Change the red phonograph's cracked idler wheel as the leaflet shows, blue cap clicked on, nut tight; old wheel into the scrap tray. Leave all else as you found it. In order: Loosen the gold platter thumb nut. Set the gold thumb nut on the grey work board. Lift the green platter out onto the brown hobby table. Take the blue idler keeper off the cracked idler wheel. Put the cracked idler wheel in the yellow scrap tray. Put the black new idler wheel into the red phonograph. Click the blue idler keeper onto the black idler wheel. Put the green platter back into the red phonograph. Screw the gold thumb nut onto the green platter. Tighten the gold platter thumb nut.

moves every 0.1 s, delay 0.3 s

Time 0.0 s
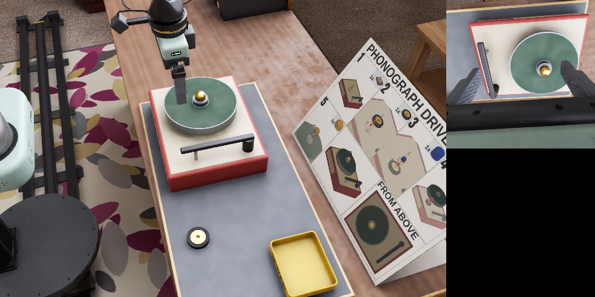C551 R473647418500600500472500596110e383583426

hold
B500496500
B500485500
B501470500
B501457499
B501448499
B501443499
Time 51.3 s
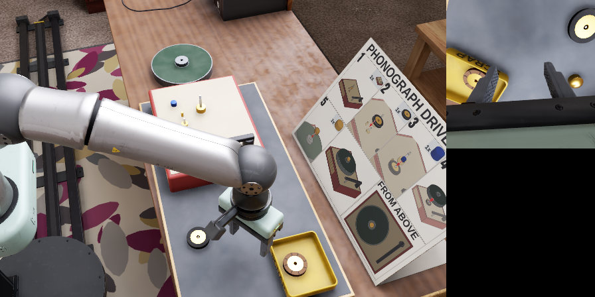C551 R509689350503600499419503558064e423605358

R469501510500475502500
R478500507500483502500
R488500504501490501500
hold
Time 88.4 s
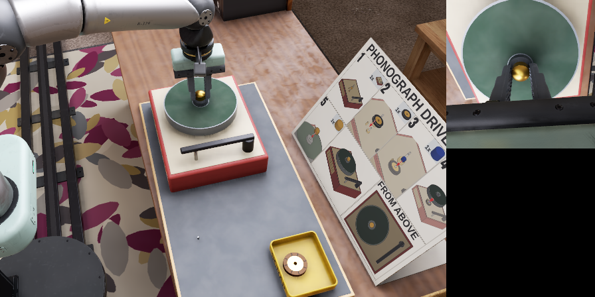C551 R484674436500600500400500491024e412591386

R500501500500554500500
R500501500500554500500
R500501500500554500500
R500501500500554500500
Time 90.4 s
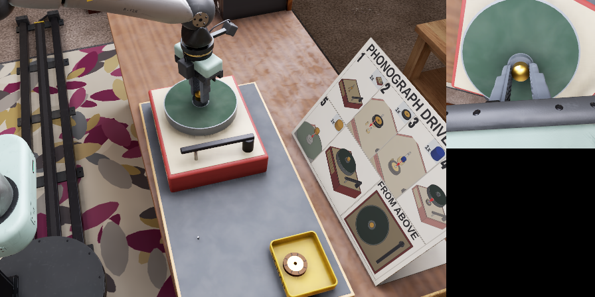C551 R484674436500600500560500420024e402589408

hold
hold
hold
R500500500500492500500
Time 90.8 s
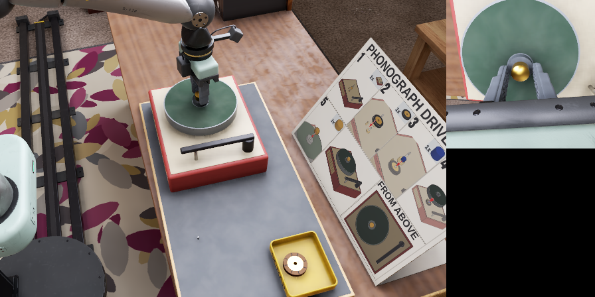C551 R484674436500600500545500411034e402589409

R500500500500482500500
R500500500500467500500
R500500500500453500500e504500489
R500500500500447500500
R500500500500446500500
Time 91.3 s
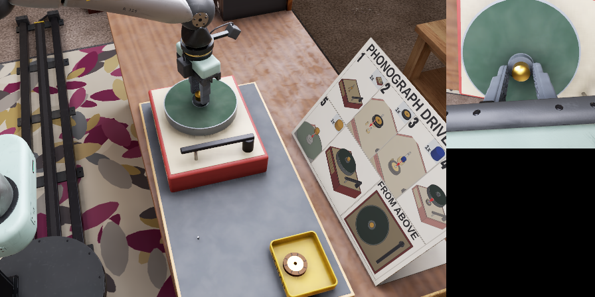C551 R484674436500600500562500421034e402589408

R500500500500446500500
R500500500500446500500
R500500500500446500500
R500500500500446500500
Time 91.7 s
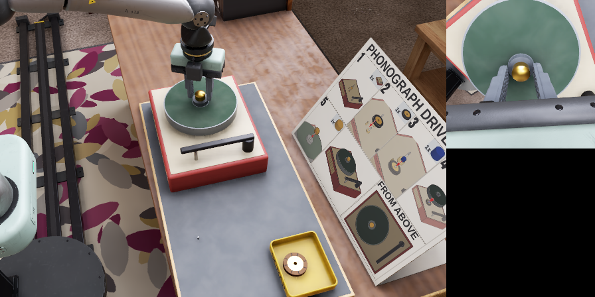C551 R484674436500600500600500490034e404589404

R500500500500446501500
R500500500500446501500
R500501500500446500500
R500500500500445500500e505501488
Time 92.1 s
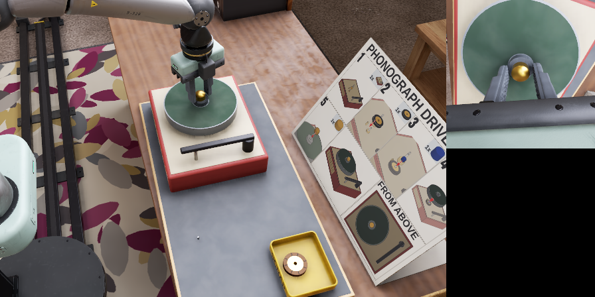C551 R484674436500600500574500567034e405588400

R500500500500446500500
R500500499500446500500
R499500500500446500500
R500500500500446500500
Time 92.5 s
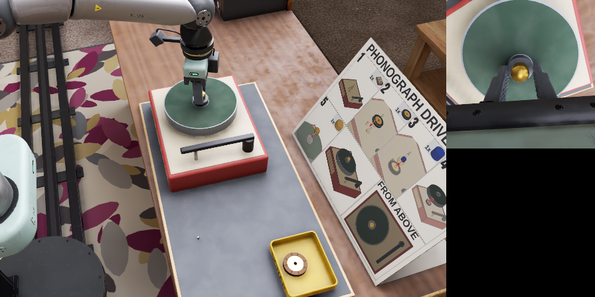C551 R484674436500600500500500600034e408589396

R500500500500446500500
R500500500500446501500
R500500500500446501500
R500500500500446500500e507504487
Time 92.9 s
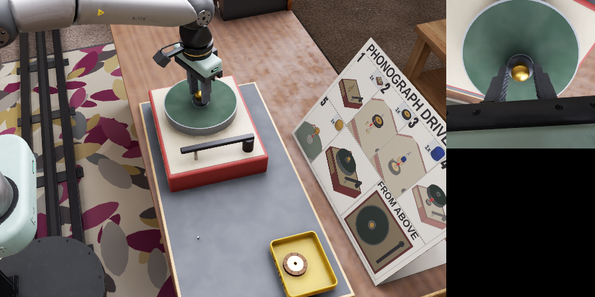C551 R484674436500600500426500567034e409590392

R500500500500446500500
R500501500500446500500
R500500501500446500500
R500500500500446500500
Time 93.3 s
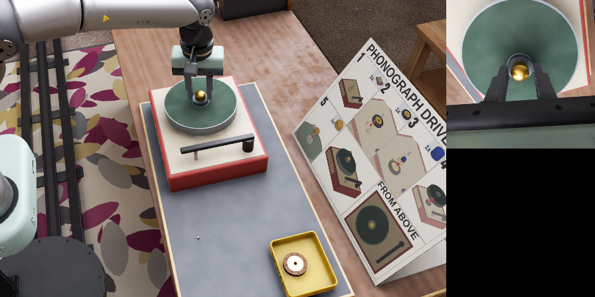C551 R484674436500600500400500490034e412591387

R501500500500446500500
R500500500500446500500
R500500500500446500500e510509484
R500500500500446500500
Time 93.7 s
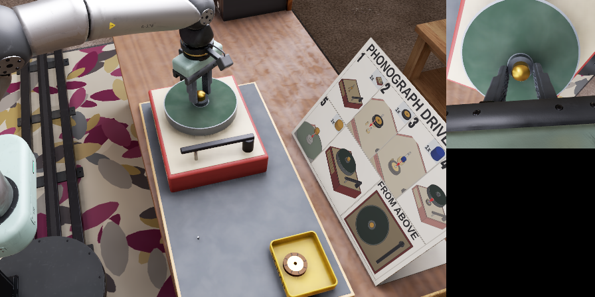C551 R484674436500600500440500420034e415593382

R500500500500446501500
R499501500500449501500
R500501499501464500500
R500500500501481500500
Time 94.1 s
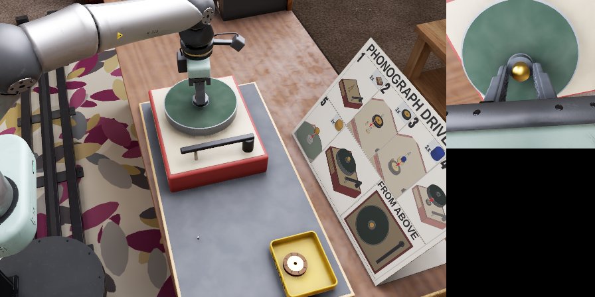C551 R484674436500600500520500402034e419597376

R500500501500492500500
hold
R500500500
R500500500500500500466
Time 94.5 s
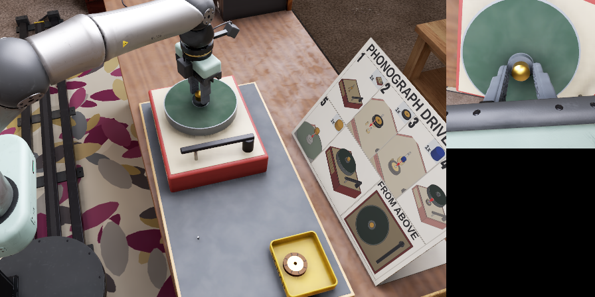C551 R484674436500600500562500421034e422600372

R500500500
hold
hold
R500500500500501500500
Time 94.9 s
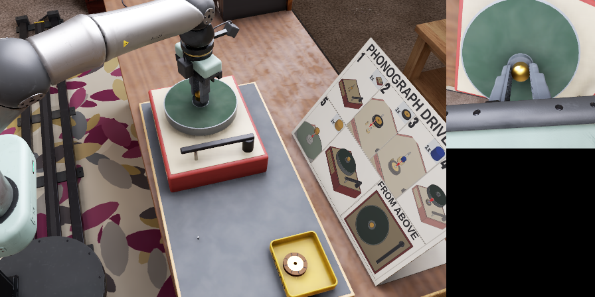C551 R484674436500600500563500422024e422600372

R500500500500508500500
R500501500500517500500
R500501500500533500500
R500501500500547500500
R500501500500552500500
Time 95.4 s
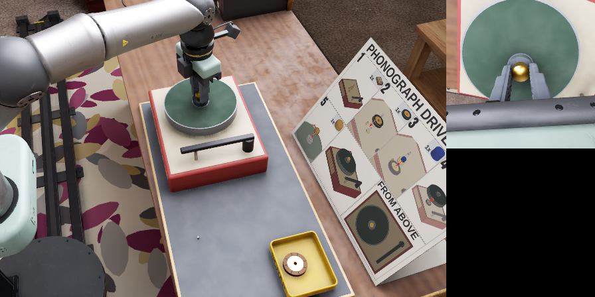C551 R484674436500600500555500417024e422600372

R500501500500553500500
R500501500500553500500
R500501500500553500500
R500501500500553500500
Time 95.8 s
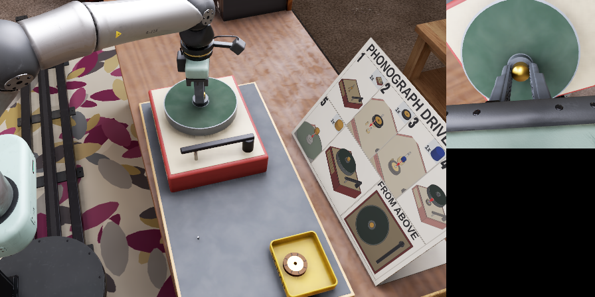C551 R484674436500600500489500401024e419596377

R500501500500553500500e494496510
R500501500500554500500
R500500500500553500500
R500500500500553500500
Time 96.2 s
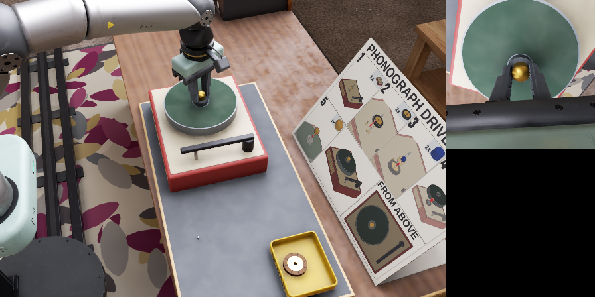C551 R484674436500600500426500432024e415593383

R500500500500553500500
R500500500500553500500
R500500500500553500500
R500500500500553500500
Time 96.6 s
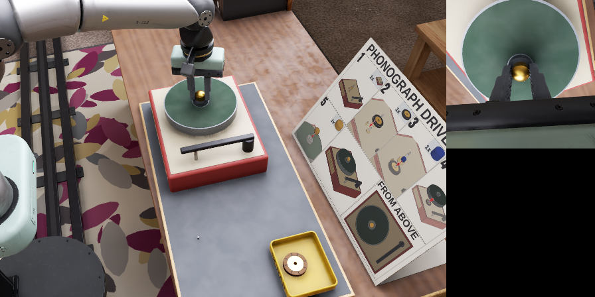C551 R484674436500600500402500519024e412591388

R500500500500553500500
R500500500500553500500
R500500500500554500500
R500500500500554500500e498499507
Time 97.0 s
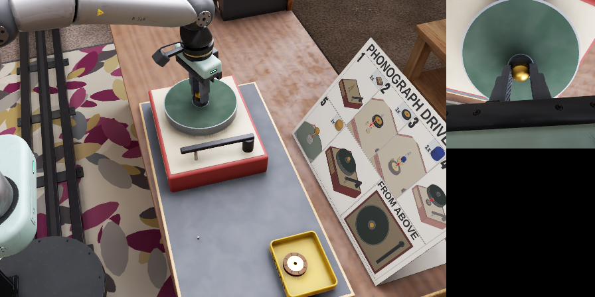C551 R484674436500600500438500578024e409590392

R500500500500553500500
R500500500500553500500
R500500500500553500500
R500500500500553500500
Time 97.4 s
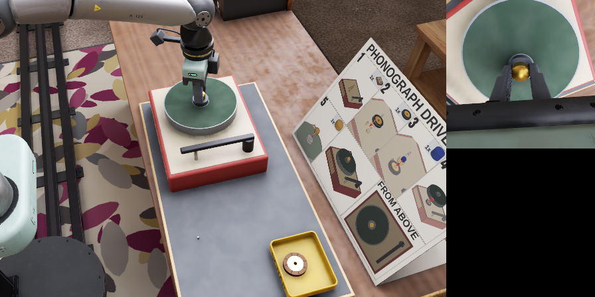C551 R484674436500600500525500597024e407589396

R500500500500553500500
R500500500500553500500
R500500500500553500500
R500500500500553500500
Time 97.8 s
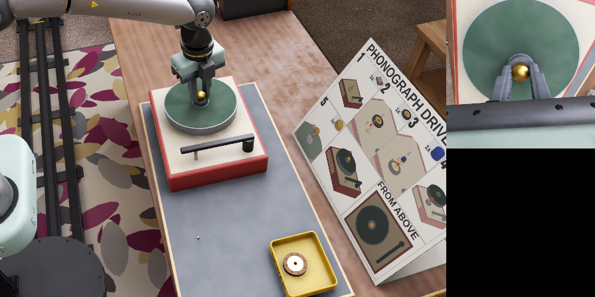C551 R484674436500600500588500548024e406589401

R500500500500552500500
R500500500500547500500
R500500500500541500500
R500500500500534500500
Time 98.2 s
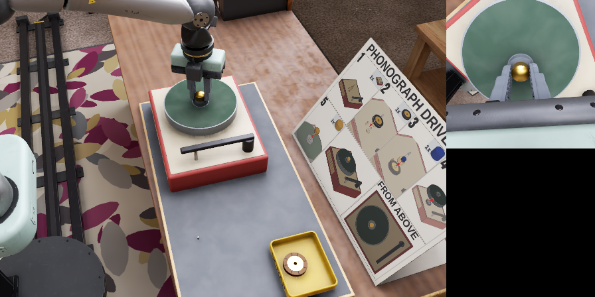C551 R484674436500600500595500469024e404589405

R499500500500528500500e499500502
R499500500500522500500
R500500500500517500500
R500500501500510500500
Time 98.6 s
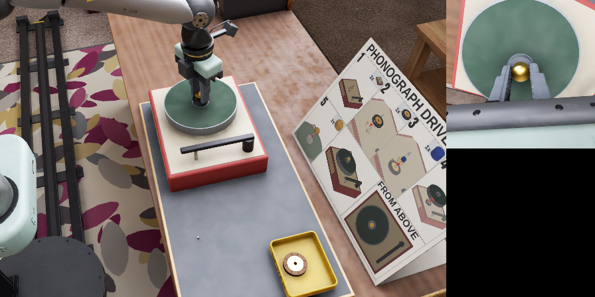C551 R484674436500600500563500422025e403589408

hold
hold
R500500500500500500510
hold
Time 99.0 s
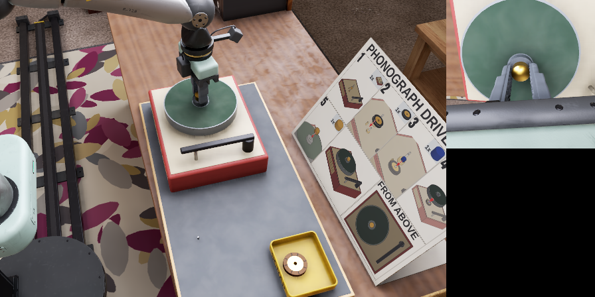C551 R484674436500600500545500411024e402589409

R500500500
hold
R500498500500500500540
R500487500500500500540
R499475499500499500540
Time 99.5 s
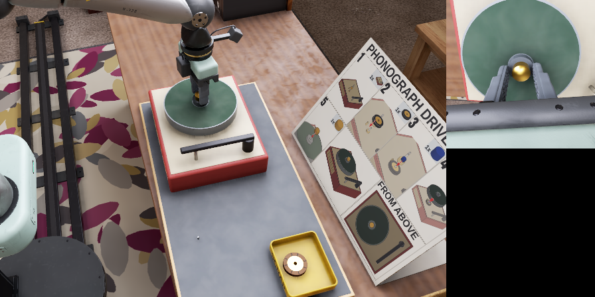C551 R484674436500600500545500411034e402589409

R494463497500495500536
R488457495500491500500
R482460493500488500500
R480469492500486501500
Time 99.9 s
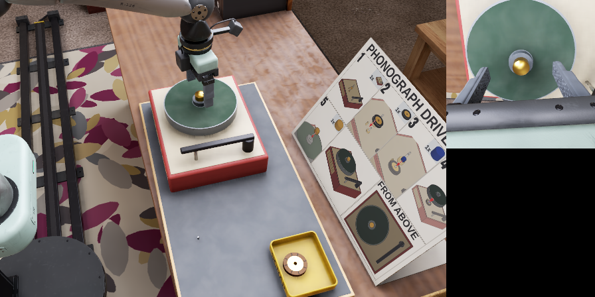C551 R484668436500600500545500411103e401588408

R483479493500487501500
R488486495500491500500
R494493498
hold
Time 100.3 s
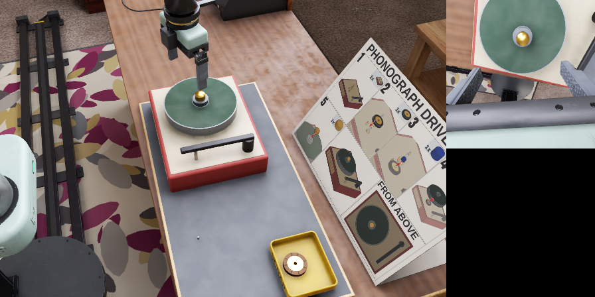C551 R477652433500600500560500420110e392583403

hold
hold
hold
hold
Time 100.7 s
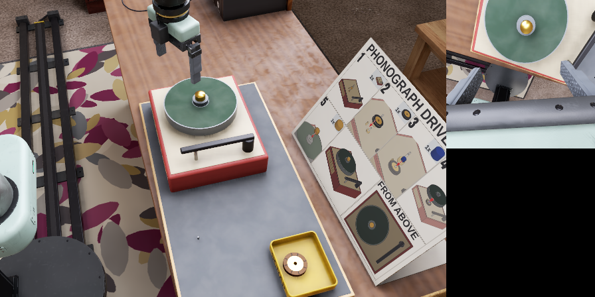C551 R474648432500600500566500425110e389581401

hold
hold
hold
hold
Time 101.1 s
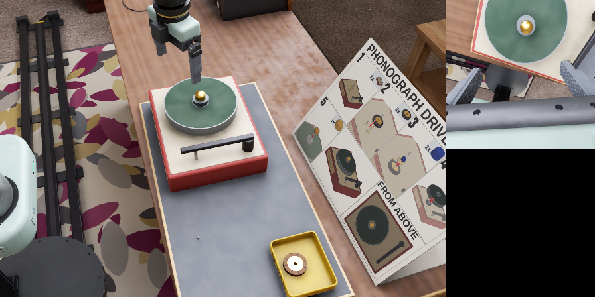C551 R474648432500600500566500425110e389581401

hold
hold
hold
hold
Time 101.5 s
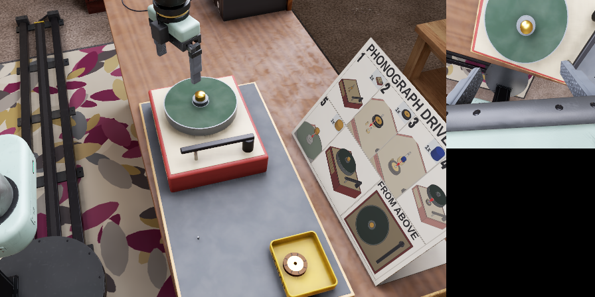C551 R474648432500600500566500425110e389581401

done
